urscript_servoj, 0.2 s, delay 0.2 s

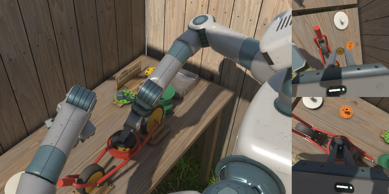R joints 82 35 -106 121 -131 71 81, 579 -110 149, 39 10 -92, 25 -97 0, 25. L joints 71 29 -68 112 -124 95 152, 649 85 273, 41 -10 -91, 89 -19 42, 31. Torso joints 840. Base. Camera 44 583 1087, 40 -64 -65, -85 -53 0
servoj([1.4371, 0.6119, -1.8478, 2.1075, -2.2791, 1.2347, 1.4184]) # right
rq_move(205) # right
servoj([1.2318, 0.5099, -1.1930, 1.9603, -2.1652, 1.6573, 2.6482]) # left
rq_move(193) # left
set_torso([0.840])
set_base([0.000, 0.000, 0.0000])

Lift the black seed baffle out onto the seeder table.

servoj([1.4717, 0.6179, -1.8273, 2.1303, -2.2334, 1.2569, 1.4119]) # right
rq_move(255) # right
servoj([1.2319, 0.5102, -1.1927, 1.9612, -2.1651, 1.6574, 2.6485]) # left
rq_move(255) # left
set_base([0.000, 0.000, 0.0004])
